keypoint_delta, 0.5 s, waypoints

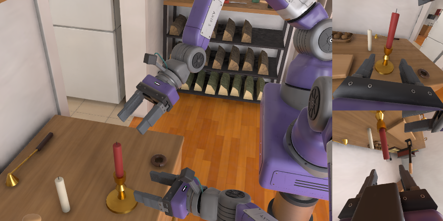R -74 478 636, -62 47 -63, 71 0 -70, 60. L -36 621 557, -86 21 47, 48 0 88, 65. Camera 726, 1 57 82, 100 -2 0

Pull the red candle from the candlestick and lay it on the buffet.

R479548480513500487487500512 L449544529492501484508501514
